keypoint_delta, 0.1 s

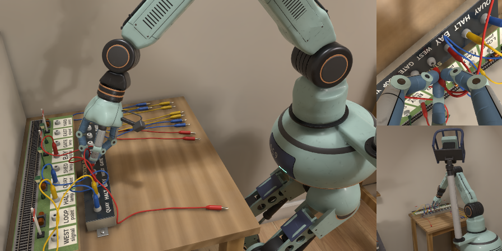R -229 528 666, -33 90 -29, -67 -43 -60, 6, tips 0 -9 145, 11 5 146, -10 5 146. Base. Camera 612, 0 55 83, 100 0 0

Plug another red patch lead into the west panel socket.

R499502500496498497504502503t500508496i485493492m515493492
